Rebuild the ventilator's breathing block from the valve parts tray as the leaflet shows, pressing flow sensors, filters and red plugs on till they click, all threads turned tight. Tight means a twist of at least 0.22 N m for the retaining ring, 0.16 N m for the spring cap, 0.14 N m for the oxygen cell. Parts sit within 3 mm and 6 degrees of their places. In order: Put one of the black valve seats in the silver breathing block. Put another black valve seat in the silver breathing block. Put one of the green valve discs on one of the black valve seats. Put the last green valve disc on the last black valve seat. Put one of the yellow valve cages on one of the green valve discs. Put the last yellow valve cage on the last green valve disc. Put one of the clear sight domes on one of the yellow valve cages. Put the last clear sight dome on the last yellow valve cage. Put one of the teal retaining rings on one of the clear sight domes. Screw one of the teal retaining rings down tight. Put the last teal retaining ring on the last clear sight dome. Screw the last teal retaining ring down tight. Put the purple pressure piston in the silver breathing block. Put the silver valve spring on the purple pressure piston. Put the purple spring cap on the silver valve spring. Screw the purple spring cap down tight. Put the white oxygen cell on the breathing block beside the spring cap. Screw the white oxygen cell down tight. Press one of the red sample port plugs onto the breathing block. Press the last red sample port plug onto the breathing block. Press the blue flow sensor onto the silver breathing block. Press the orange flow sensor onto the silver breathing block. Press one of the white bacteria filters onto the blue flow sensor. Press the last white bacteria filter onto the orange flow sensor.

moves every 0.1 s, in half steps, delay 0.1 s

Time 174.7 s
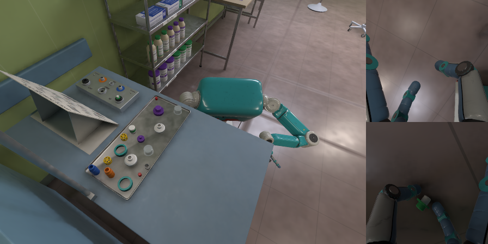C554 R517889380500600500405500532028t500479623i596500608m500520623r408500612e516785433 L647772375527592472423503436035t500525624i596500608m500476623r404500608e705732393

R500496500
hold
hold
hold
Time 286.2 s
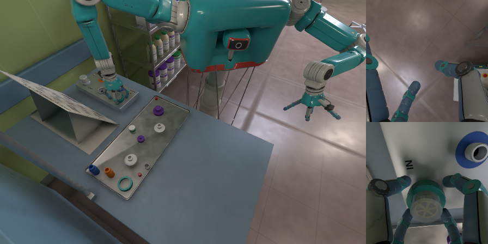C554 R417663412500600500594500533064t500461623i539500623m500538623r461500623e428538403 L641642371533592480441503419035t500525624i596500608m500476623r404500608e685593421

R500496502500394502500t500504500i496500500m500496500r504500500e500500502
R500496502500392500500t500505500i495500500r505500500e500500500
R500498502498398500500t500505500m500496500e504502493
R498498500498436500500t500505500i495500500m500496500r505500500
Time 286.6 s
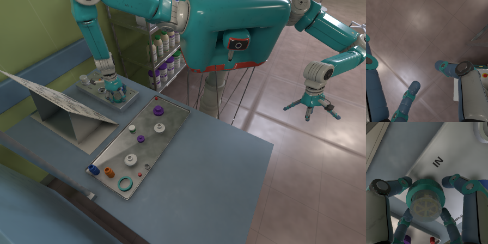C554 R417663413500600500542500591058t500464623i535500623m500535623r465500623e428538403 L641642371533592479441503419035t500525624i596500608m500476623r404500608e685593421

R500498500500476500500t500505500i495500500m500496500r505500500
R500498502t500500499i495500500m500496500r501500500
Rt500503499r504500499
R500498502500508500500t500510497i488500496m500488497r513500496
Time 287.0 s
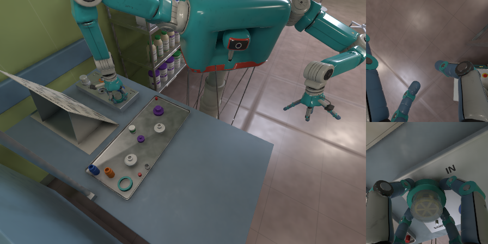C554 R417663412500600500524500597054t500466623i532500623m500533623r465500624e428538402 L641642371533592480441503419035t500525624i596500608m500476623r404500608e685593421

R500498502500546500500t500517495i480500492m500480493r523500492
R500498502500588500500t500518494i477500491m500477491r525500491e481494531
R500498502500608500500
R500498502500610500500
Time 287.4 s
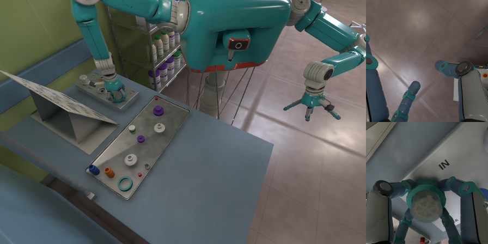C554 R417663412500600500563500578050t500468623i531500623m500531623r467500623e425538407 L641642371533592480441503419035t500525624i596500608m500476623r404500608e685592421

R500496502502610498500
R498496502502610498500
R498498502500612500500
R498498502500612500500
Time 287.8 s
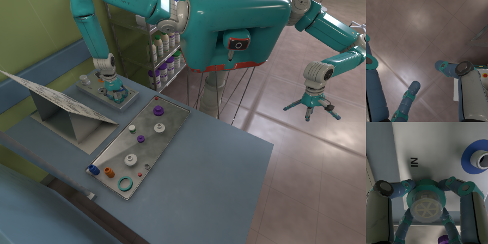C554 R417663412500600500600500506050t500468623i530500623m500532623r467500623e423537411 L641642371533592480441503419035t500525624i596500608m500476623r404500608e685592421

R498496502502610500500
R498498502502608498500
R498498502500608500500
R496496501500610500500
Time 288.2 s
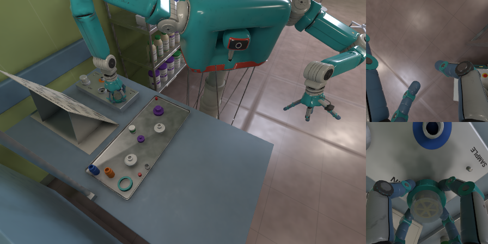C554 R417663412500600500572500431050t500468623i531500623m500532623r467500623e423537413 L641642371533592480441503419035t500525624i596500608m500476623r404500608e685592421

R495496503500610498500
R495498503500612498500
R497498504500612500500e503500495
R497496504502610500500
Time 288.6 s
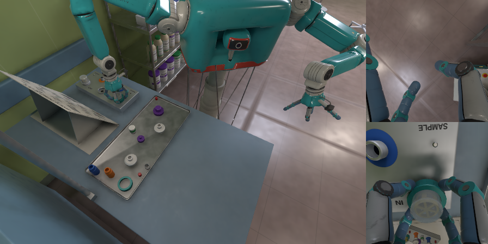C554 R417663412500600500499500400050t500468623i531500623m500532623r468500623e422537414 L641642371533592480441503419035t500525624i596500608m500476623r404500608e685593421

R497496504502620500500
R497498504500618500500
R497496505500612500500e500500500
R497496505500610498500
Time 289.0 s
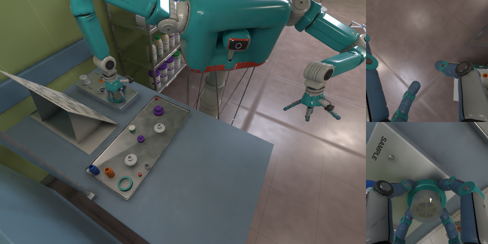C554 R417663412500600500425500433050t500468623i531500623m500532623r468500623e423537413 L641642371533592480441503419035t500525624i596500608m500476623r404500608e685593421

R497498504500616498500
R497498504500614500500e501500496
R499496504500610500500
R499496504500620500500t500512496i482500494m500483494r517500494
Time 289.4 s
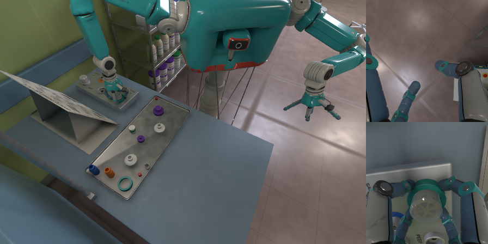C554 R417663412500600500400500506050t500468623i531500623m500531623r468500623e422537413 L641642371533592480441503419035t500525624i596500608m500476623r404500608e685592421

R499498504500614500500t500504499i494500499m500494499r506500499e503500496
R499496504500602500500t500499500i501500500m500501500r499500500
R499496504500572500500t500498500i502500500m500502500r498500500
R499498504500524500500t500497500i503500500m500503500r497500500
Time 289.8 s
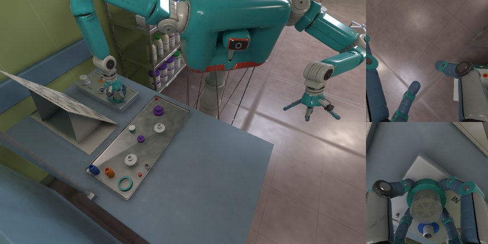C554 R417663412500600500435500576053t500466623i533500623m500533623r466500623e422537413 L641642371533592480441503419035t500525624i596500608m500476623r404500608e685593421

R500498502500462500500t500497500i504500500m500504500r496500500
R500498500500416500500t500496500i505500500m500505500
R500498500500394500500r497500500
R500498500498392500500t500499500
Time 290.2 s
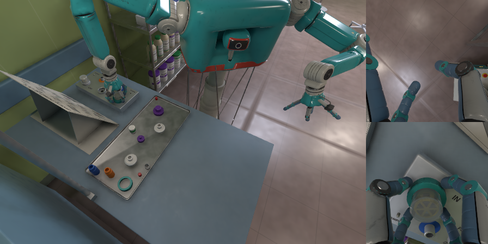C554 R417663413500600500413500549061t500462623i537500623m500537623r463500623e423537413 L641642371533592479441503419035t500525624i596500608m500476623r404500608e685593421

R500496500498392500500e508500483
R500496500500394502500
R500498502500392502500e512504474
R500498500500392500500e510504480
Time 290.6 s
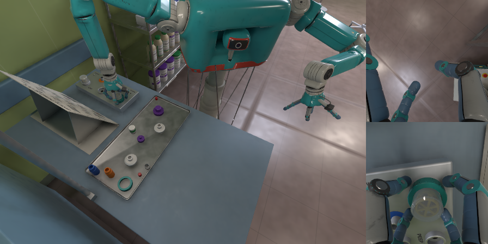C554 R417663413499600500405499470063t500462623i539500623m500538623r462500623e425538408 L641642371533592479441503419035t500525624i596500608m500476623r404500608e685593421

R500498500498392500500
R499498504500394500500e511506476
R500498500500392500500e501502496
R500498500498394500500e500500500
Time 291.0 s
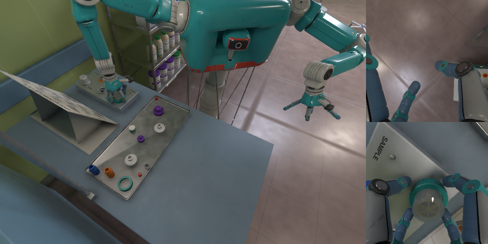C554 R417663412500600500456500410063t500462623i539500623m500538623r462500623e427538404 L641642371533592479441503419035t500525624i596500608m500476623r404500608e685592421

R500498502498392502500e500502498
R500498502500392502500e500500500
R500498502500392502500e500500500
R500498502500392500500e500500498
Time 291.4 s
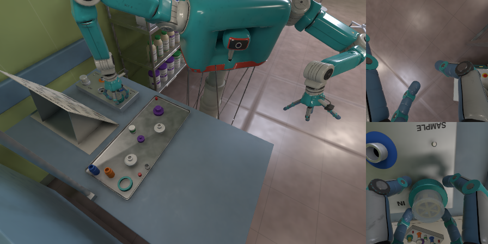C554 R417663412500600500534500406063t500462623i539500623m500538623r462500623e427538403 L641642371533592480441503419035t500525624i596500608m500476623r404500608e685593421

R500496500500392500500e500500498
R500498500500392502500e500500502
R500498502500394502500e500500502
R500498502500392500500e497500504
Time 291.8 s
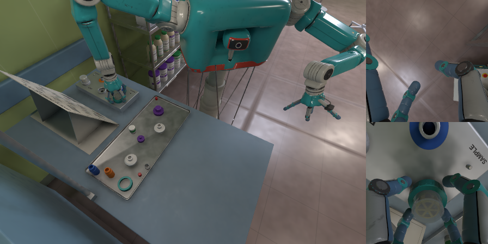C554 R417663412499600500591501459063t500462623i539500623m500538623r462500623e427538403 L641642371533592480441503419035t500525624i596500608m500476623r404500608e685593421

R500496500498390500500e500500498
R500498500498392500500e500502498
R500498500500392502500e500500500
R500498502500392502500e498500502
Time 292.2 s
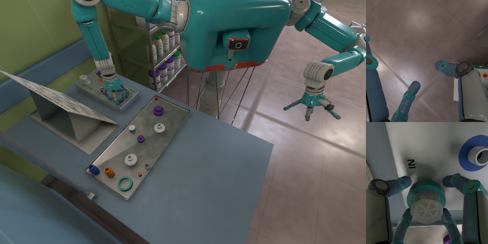C554 R417663412500600500592500538063t500462623i539500623m500538623r462500623e427538403 L641642371533592479441503419035t500525624i596500608m500476623r404500608e685593421

R500498502498392500500e498500502
R500498502498392500500t500504500i496500500m500496500r504500500e503502495
R500498502500392502500t500505500i495500500r505500500e506502491
R500496500500398502500t500505500i495500500m500495500
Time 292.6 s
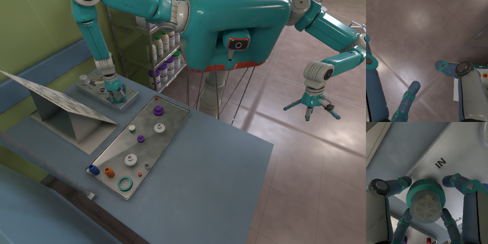C554 R417663413500600500536500593060t500463623i537500623m500537623r463500623e428539403 L641642371533592480441503419035t500525624i596500608m500476623r404500608e685593421

R500496500500438500500t500505500i495500500m500496500r505500500
R500498502500476500500t500499500i495500500m500496500r505500500
Rt500499500i495500500m500496500r499500500
Rt500505499i495500499m500496499r505500499
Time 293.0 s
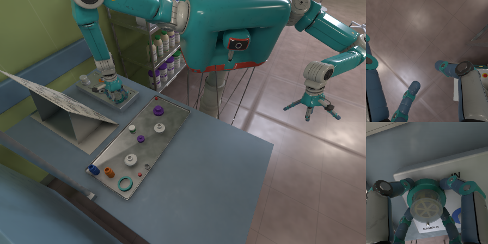C554 R417663412499600500498500600054t500465623i533500624m500533623r466500623e429539400 L641642371533592480441503419035t500525624i596500608m500476623r404500608e685593421

R500498502500508500500t500513497i487500496m500488497r514500496
R500498500500546498500t500519494i478500492m500481493r523500492
R500498502500586498500t500519494i477500491m500478492r524500491
R500498502500604500500
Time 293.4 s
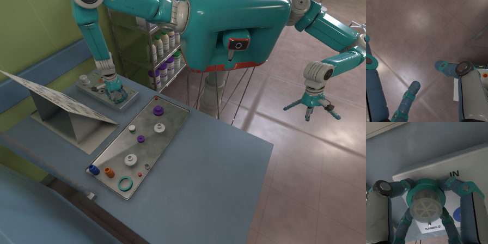C554 R417663412500600500521500598050t500467623i531500623m500531623r467500623e427538404 L641642371533592480441503419035t500525624i596500608m500476623r404500608e685593421

R500498500500608500500t500518494
R500498500502608500500r524499491
R498498500500608498500r524499491
R498498500500608498500
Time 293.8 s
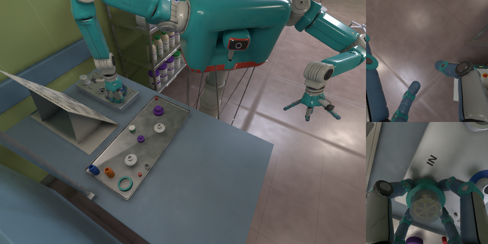C554 R417663413499600500585500553050t500467623i531500623m500531623r467500623e424538410 L641642371533592480441503419035t500525624i596500608m500476623r404500608e685593421

R498498502500608500500
R496498501502608500500
R496498501502608500500
R496498501500608500500
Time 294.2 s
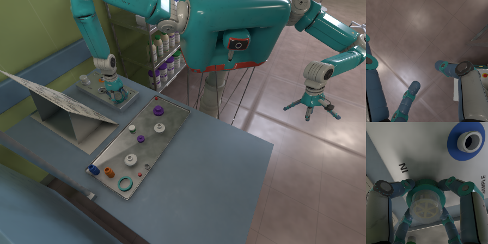C554 R418663412500600500597500474050t500468623i531500623m500531623r467500623e423537412 L641642371533592480441503419035t500525624i596500608m500476623r404500608e685593421

R496498501500608500500
R495498503500608498500
R495498503500608498500i478499492m499479492r524499491
R495498503500608500500i478499492m499478492r524499491
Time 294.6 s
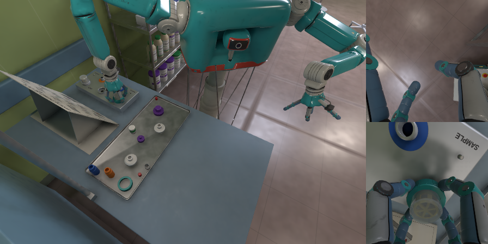C554 R418663412500600500548500412050t500468623i531500623m500531623r467500623e422537414 L641642371533592480441503419035t500525624i596500608m500476623r404500608e685593421

R495498503502608500500i478499491m499478491r524499491e504500493
R495498505502608500500i477499491m499478491r524499491
R497498505500616498500i477499491m499478491r523499491
R497498505500612500500i477498491m499478491r523498491e498500500
